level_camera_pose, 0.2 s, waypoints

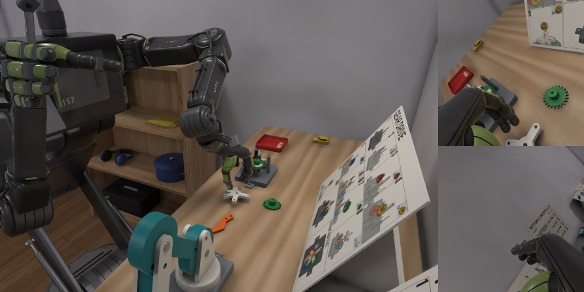R -160 64 365, 96 2 -28, -26 -23 -94, 96, tips 15 -12 123, 21 106 124, 4 106 125, -13 107 122, -28 104 102. L 44 431 687, 3 100 0, -76 2 -65, 35, tips 15 -22 124, 24 -72 125, 6 -71 125, -10 -40 66, -21 -39 59. Base. Camera 491, 0 43 90, 100 1 0
R460516341596502472474477406096t500500500i500500500m500500500r500500500l500500500 L511608422503600500424502435035t500500500i500500500m500500500r500500500l500500500 B500500500

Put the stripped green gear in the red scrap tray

L511598423502600501417502445029t500495500i500502500m500501500l500499500
